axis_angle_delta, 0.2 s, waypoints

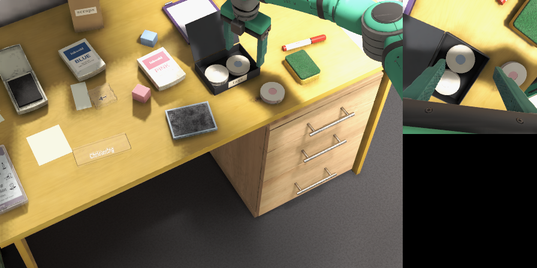R 758 331 81, 5 -4 -100, -62 -79 0, 92. Camera -488 456 1462, 58 0 -82, -1 -100 -1

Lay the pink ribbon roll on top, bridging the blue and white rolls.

position: -3.1 -2.9 0.0; rotation: 0.13 0.15 -0.98 8.6
